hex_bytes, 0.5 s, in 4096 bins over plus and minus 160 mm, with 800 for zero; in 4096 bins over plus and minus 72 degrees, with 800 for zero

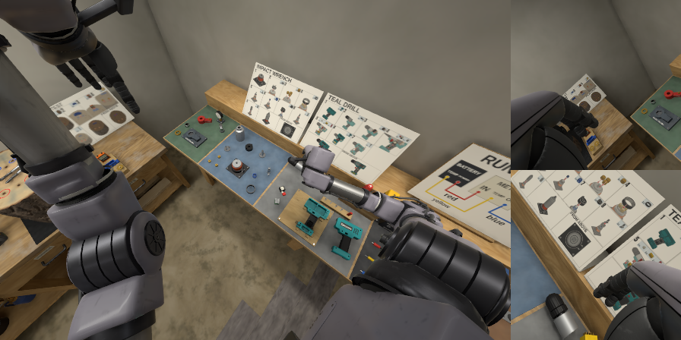R 224 659 406, 0 100 0, 26 0 97, 96, tips 15 -12 123, 26 105 124, 5 106 125, -11 40 66, -27 38 59. L -273 227 309, 0 100 0, 67 0 -74, 96, tips 15 12 123, 26 -105 124, 5 -106 125, -16 -106 122, -40 -102 103. Base. Head -42 61. Camera 1725, 0 87 49, 100 0 0

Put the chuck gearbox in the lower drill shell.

82EB5CC997FC7FF9EE3988038C880D7EC73680E80072B7FF800800800800800800800800800800800800000800800800800800800800800800800800800800800800800800800800800
